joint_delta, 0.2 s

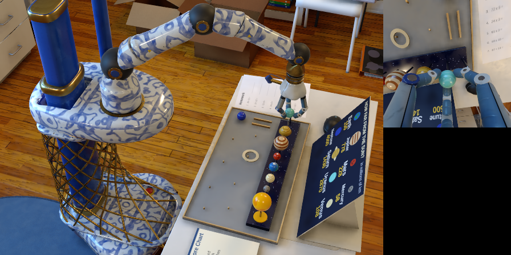R joints -15 51 -3 66 2 62 -35, 655 143 132, -1 0 -100, 67 74 0, 28, tips 0 -21 147, 19 11 146, -19 11 146. Torso joints 517. Camera 782 -1259 1378, -24 68 -69, 95 31 -3

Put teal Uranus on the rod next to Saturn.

R502504502504501491498485t500512495i486491493m512492494
